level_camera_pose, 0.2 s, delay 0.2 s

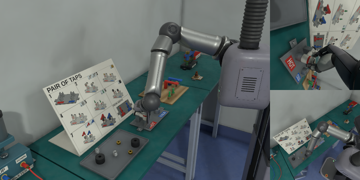R 33 572 940, 38 73 57, -83 0 56, 13, tips 13 22 104, 13 56 105, 6 38 53, -8 36 47. Base. Camera 639, -1 43 90, 100 3 0
R508643485538573557417500556013t500500500i500500500m500500500r500500500 B500500500

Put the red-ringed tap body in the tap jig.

R508643485538573557417500556018t500496500i500504500
